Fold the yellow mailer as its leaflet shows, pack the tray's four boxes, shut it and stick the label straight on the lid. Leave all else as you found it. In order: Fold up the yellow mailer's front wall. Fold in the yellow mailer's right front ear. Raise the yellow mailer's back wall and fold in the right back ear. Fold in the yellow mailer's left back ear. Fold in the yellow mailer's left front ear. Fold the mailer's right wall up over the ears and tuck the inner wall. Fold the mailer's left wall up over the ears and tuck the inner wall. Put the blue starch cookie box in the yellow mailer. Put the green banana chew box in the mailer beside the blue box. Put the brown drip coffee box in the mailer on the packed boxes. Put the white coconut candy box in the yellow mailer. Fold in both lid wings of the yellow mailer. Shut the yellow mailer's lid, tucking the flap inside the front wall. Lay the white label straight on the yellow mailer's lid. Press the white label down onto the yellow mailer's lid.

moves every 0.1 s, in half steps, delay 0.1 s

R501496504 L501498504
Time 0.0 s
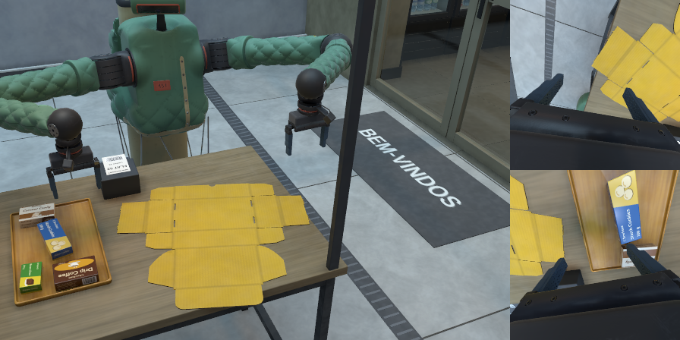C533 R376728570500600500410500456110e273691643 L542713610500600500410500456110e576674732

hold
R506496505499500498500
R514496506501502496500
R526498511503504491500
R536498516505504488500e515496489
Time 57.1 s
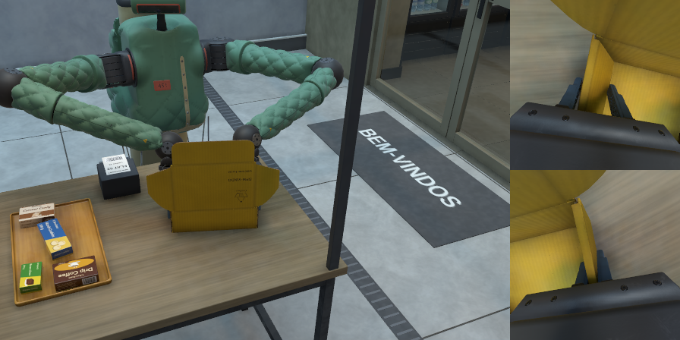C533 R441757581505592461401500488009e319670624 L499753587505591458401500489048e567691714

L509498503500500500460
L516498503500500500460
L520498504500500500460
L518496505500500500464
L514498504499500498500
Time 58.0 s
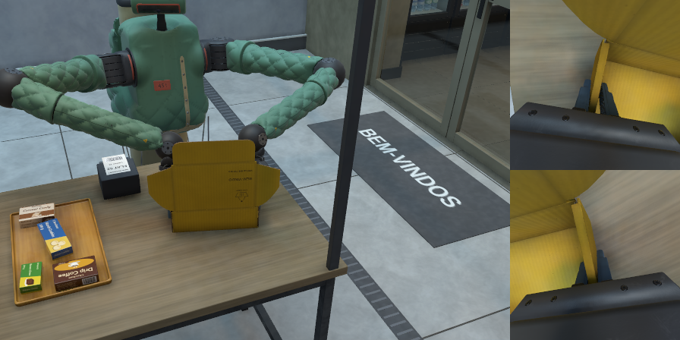C533 R441757581505592461401500488009e319670624 L503753587503591458401498488015e569692717

hold
hold
hold
hold
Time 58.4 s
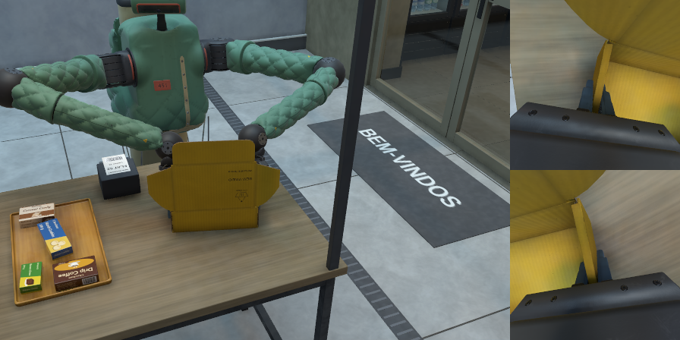C533 R441757581505592461401500488009e319670624 L503753587505591458401500488009e569691716

L498512501500502500506
L498524501
L498532501
L498536501501500502506
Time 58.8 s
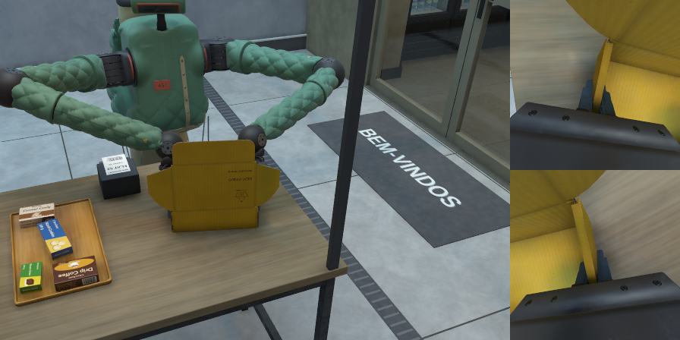C533 R441757581505592461401500488009e319670624 L503755587505590458401500488010e569693716

L498534501
L498530501e496516493
L498528501e496516493
hold
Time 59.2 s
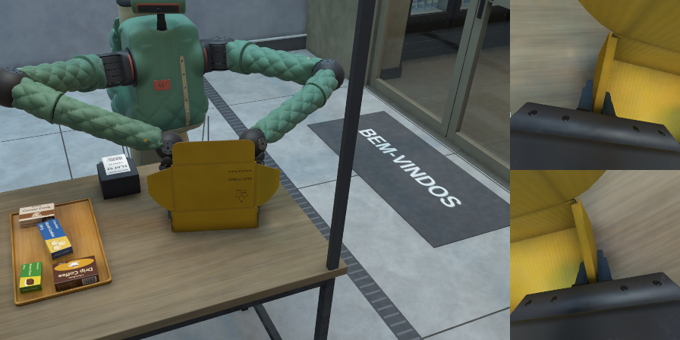C533 R441757581505592461401500488009e320670624 L503757587505591460401500488010e568693715

L497526499496502499500
hold
hold
R499504498494500500525 L498518501494502500525
R499502498 L498510501
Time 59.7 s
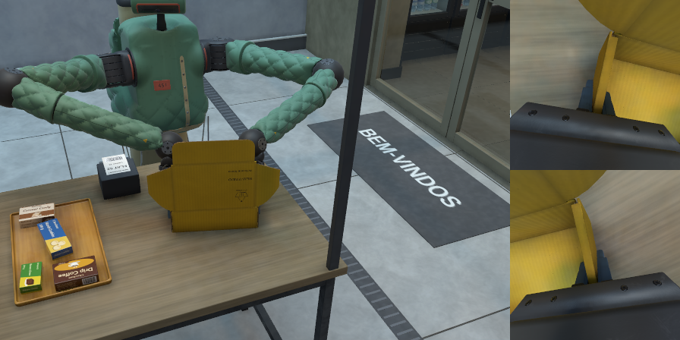C533 R441757581505592461401500488009e320670624 L503757587505592460401500488009e568693715

R499498498 L499502503494500500500
R498490501 L499490504
R497456516 L498452520
R496416535e490468514 L495410537494500500530e515464520
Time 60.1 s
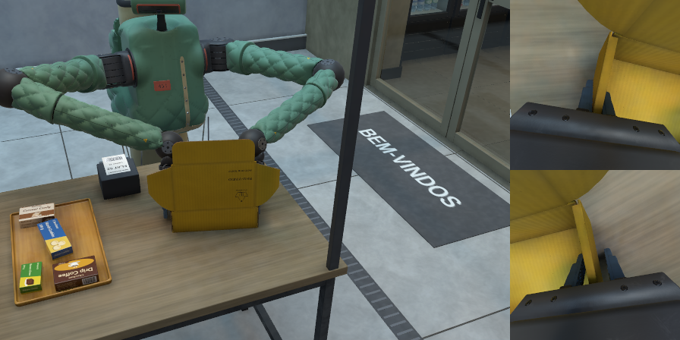C533 R441756580505591460401500488034e318669625 L503757588505591460401500488010e569692717

R495388550e487456519 L498384547e515450527
R487394546500498500540e485462517 L501390542498504501500e510460524
R455418525507492502540e457484522 L518410524506526500500e510480518
R418442501514484506540e427506527 L532426507513550500500e506494511
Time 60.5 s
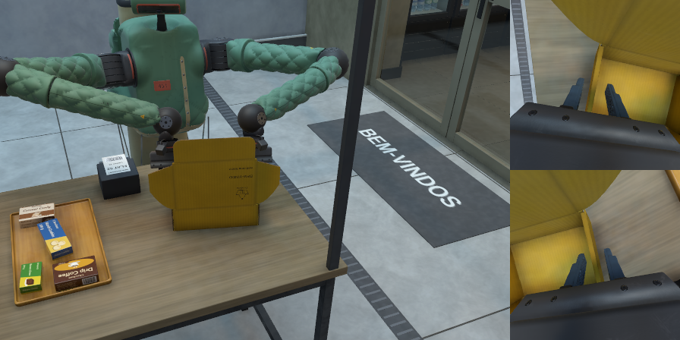C533 R438735589506591459401500487046e310660631 L503734596504591458400500491040e573681724

R386468477521480508519e407528532 L542434499517562501500
R369482458524476509500e405540532 L544428499517564501500
R367496444523476507500e419546528 L541428497516562499500
R369502432521476508500e438542522 L541428496515564500500
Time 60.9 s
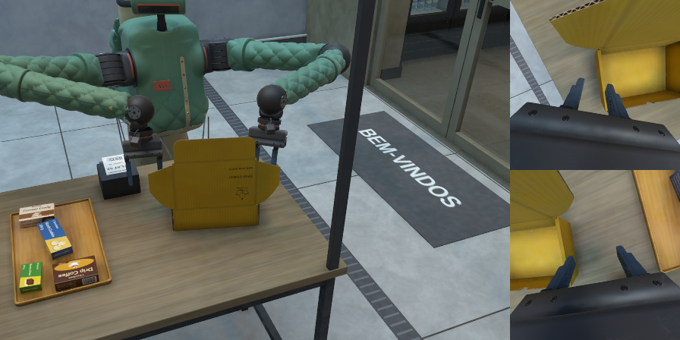C533 R414730583506596474404498472076e289667639 L511720596488595471406498533040e573680725

R372508427521476508500e454540515 L532434490512564498500
R376508426519476509500e471536507 L524438482508564499500
R379512429519478509500e480530504 L511442475504564501500
R385516434519480509500e493524498 L503444470500566500500
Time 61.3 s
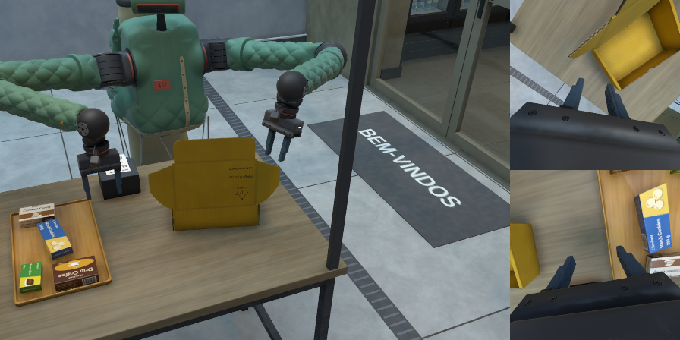C533 R388732567504599490411499455076e279674643 L518707592478597486431494572040e567677718

R400522442514484506500e498522494 L499450463498566501500
R417526451506492505500e500522494 L499464456496562499500
R426532458503496503500e500522494 L500490441491558499500
R437532466503496503500e504518492 L503512436486550496500
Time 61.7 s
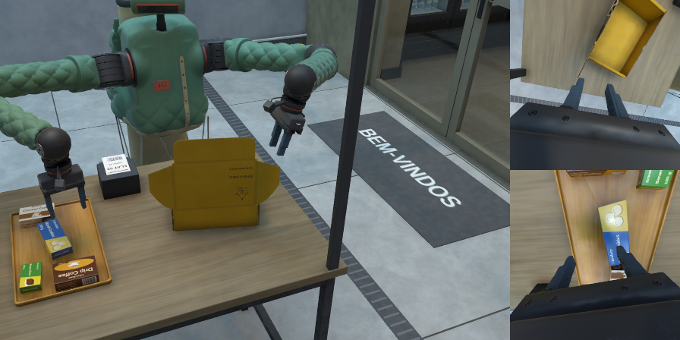C533 R367737555501600499415501447076e275679644 L517698583474596496470496595040e554676705

R460520479 L503516455489530497500
R487504493
hold
hold
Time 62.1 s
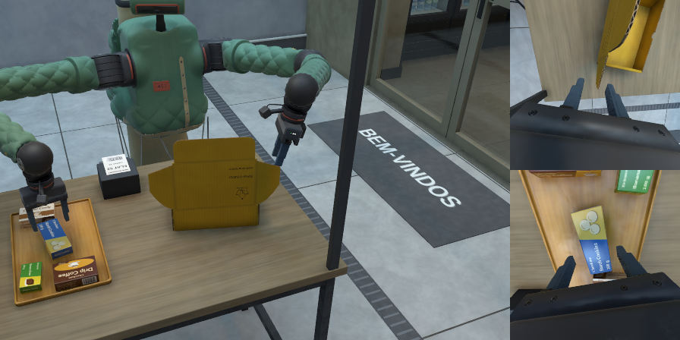C533 R360742550500600501416501446076e274680645 L518701575474596496488501599040e550677701

hold
hold
R500500500 L500500500
R501498502 L500500500
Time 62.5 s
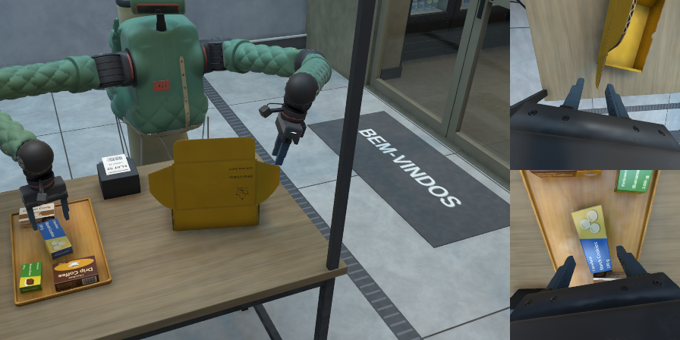C533 R360742551500600501416501446076e274680645 L517701575474596495488502599040e550677701

hold
hold
hold
hold
R501530502498500501500
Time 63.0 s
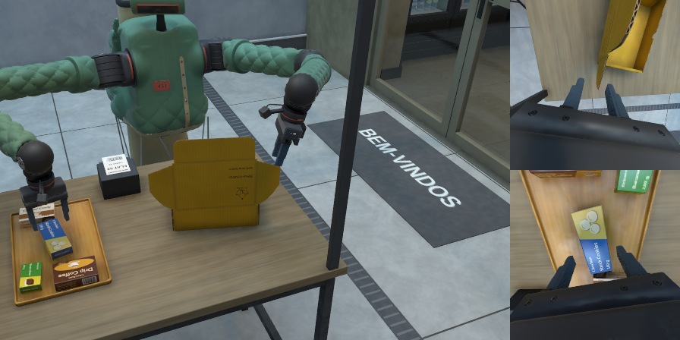C533 R360742551500600501416501446076e274680645 L517701575474596495488502599040e549678701

R503560503
R503568503
R503552503e516514484
R501528504
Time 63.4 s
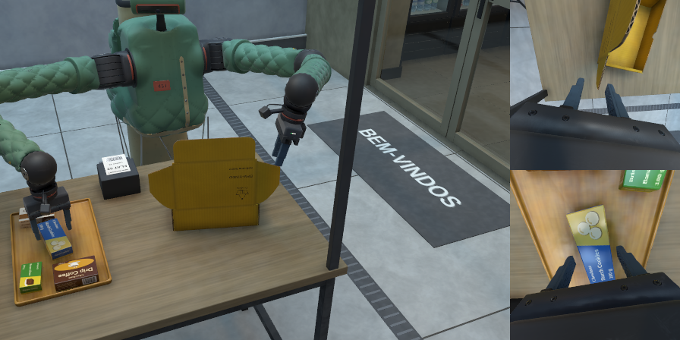C533 R361753550500600500416500446076e275684644 L517701575474596495488502599040e549678700

hold
hold
R499494503500500500479
hold
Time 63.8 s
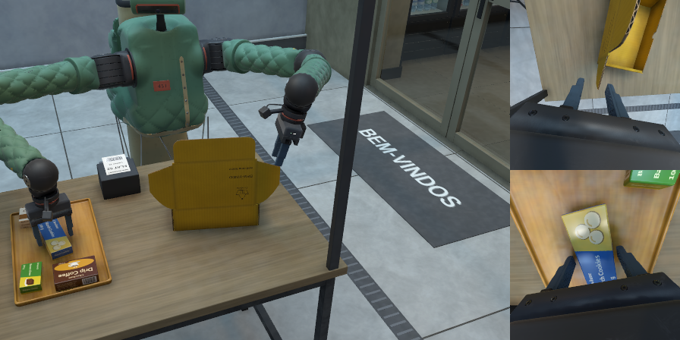C533 R361755551500600500416500446076e274684644 L517701575474596495488502599040e550677701

hold
hold
hold
R501496502500500500497
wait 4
R501494504
hold
R501494504
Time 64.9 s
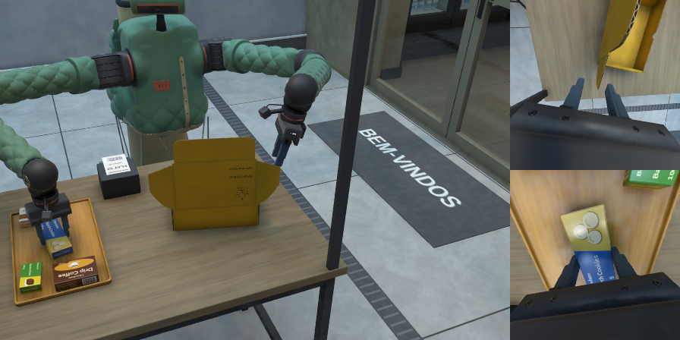C533 R361755551500600500416500446057e274684644 L517701575474596495488502599040e549678700

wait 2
R502454506
R504414513498496501500e508476499
R514390544498486501500e497472509
R525396580500476500500e486478517
